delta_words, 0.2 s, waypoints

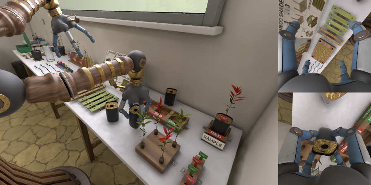R -7 452 520, 0 100 0, 91 0 42, 66, tips 0 -43 177, 43 -1 177, 0 43 177, -43 -1 177. L -383 194 829, 24 95 22, 50 8 -86, 195, tips 0 110 179, 110 0 179, 0 -110 179, -110 0 179. Base. Camera 561, 1 53 85, 100 -2 0

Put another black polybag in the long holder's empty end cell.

R right 12 up 16 away 19 cw 9 close 15t500507497i488500496m500489496r512501496 L away 1 B500500500
